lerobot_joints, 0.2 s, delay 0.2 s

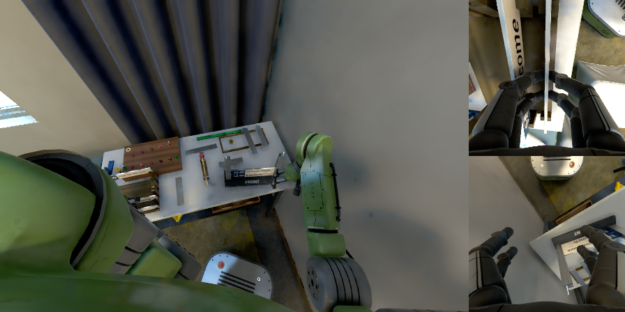R joints -16 -29 83 53 129 135 55, 444 -92 232, 0 0 -100, 0 100 0, 104, tips 18 -60 147, 18 60 146, -18 60 146, -18 -60 146. L joints 74 -20 44 62 34 -98 -13, 198 545 46, 8 5 -99, -85 -52 -10, 0, tips 18 8 146, 18 -8 146, -18 -8 146, -18 8 146. Torso joints 844. Base. Camera 99 23 897, 52 17 -84, 31 -95 0
{"right_j1.pos": -16.0, "right_j2.pos": -29.2, "right_j3.pos": 82.9, "right_j4.pos": 52.7, "right_j5.pos": 129.4, "right_j6.pos": 135.4, "right_j7.pos": 55.4, "right_grip.pos": 82, "right_thumb_x.pos": 18.4, "right_thumb_y.pos": -59.9, "right_thumb_z.pos": 146.6, "right_index_x.pos": 18.4, "right_index_y.pos": 59.8, "right_index_z.pos": 146.5, "right_middle_x.pos": -18.4, "right_middle_y.pos": 59.8, "right_middle_z.pos": 146.5, "right_ring_x.pos": -18.4, "right_ring_y.pos": -59.9, "right_ring_z.pos": 146.5, "left_j1.pos": 73.8, "left_j2.pos": -19.9, "left_j3.pos": 43.8, "left_j4.pos": 62.5, "left_j5.pos": 33.9, "left_j6.pos": -98.4, "left_j7.pos": -12.5, "left_grip.pos": 0, "left_thumb_x.pos": 18.5, "left_thumb_y.pos": 7.5, "left_thumb_z.pos": 146.1, "left_index_x.pos": 18.4, "left_index_y.pos": -8.4, "left_index_z.pos": 146.3, "left_middle_x.pos": -18.4, "left_middle_y.pos": -8.3, "left_middle_z.pos": 145.7, "left_ring_x.pos": -18.4, "left_ring_y.pos": 7.8, "left_ring_z.pos": 145.8, "t1.pos": 843.6, "forward.pos": 0.0, "left.pos": 0.0, "turn_left.pos": 0.0}

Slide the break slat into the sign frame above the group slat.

{"right_j1.pos": -16.0, "right_j2.pos": -29.2, "right_j3.pos": 82.8, "right_j4.pos": 52.7, "right_j5.pos": 129.5, "right_j6.pos": 135.2, "right_j7.pos": 55.5, "right_grip.pos": 83, "right_thumb_x.pos": 18.4, "right_thumb_y.pos": -59.5, "right_thumb_z.pos": 147.0, "right_index_x.pos": 18.4, "right_index_y.pos": 60.2, "right_index_z.pos": 146.4, "right_middle_x.pos": -18.4, "right_middle_y.pos": 60.2, "right_middle_z.pos": 146.4, "right_ring_x.pos": -18.4, "right_ring_y.pos": -60.3, "right_ring_z.pos": 146.4, "left_j1.pos": 68.1, "left_j2.pos": -24.0, "left_j3.pos": 52.6, "left_j4.pos": 67.5, "left_j5.pos": 39.9, "left_j6.pos": -117.7, "left_j7.pos": 2.6, "left_grip.pos": 0, "left_thumb_x.pos": 18.5, "left_thumb_y.pos": -7.8, "left_thumb_z.pos": 137.9, "left_index_x.pos": 18.4, "left_index_y.pos": 14.6, "left_index_z.pos": 134.1, "left_middle_x.pos": -18.4, "left_middle_y.pos": 12.5, "left_middle_z.pos": 134.7, "left_ring_x.pos": -18.4, "left_ring_y.pos": -12.8, "left_ring_z.pos": 134.8, "t1.pos": 844.2, "forward.pos": -0.2, "left.pos": 0.0, "turn_left.pos": 0.0}
